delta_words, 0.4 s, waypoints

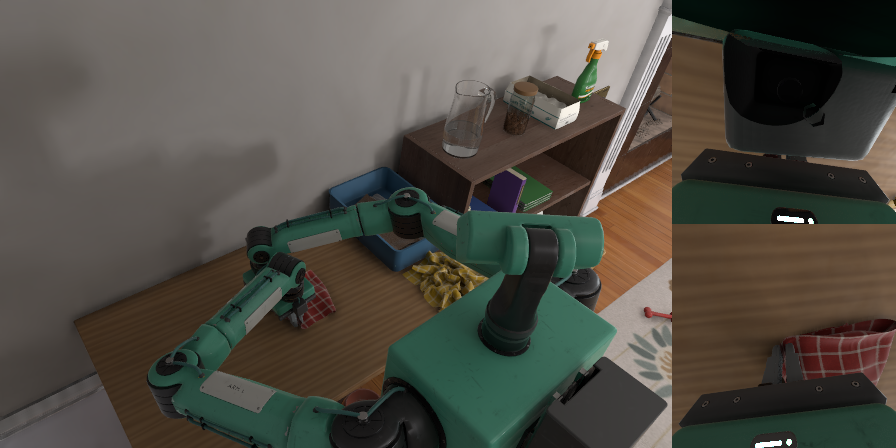R -137 1144 987, 5 100 5, 78 -7 62, 7. L -58 1143 911, 11 99 8, 78 -13 61, 6. Base. Camera 1158, 3 66 75, 100 -4 0

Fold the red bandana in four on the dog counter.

R right 6 down 4 away 4 tipaway 0 close 1 L right 5 down 2 away 3 tipaway 0 open 1 B500500501
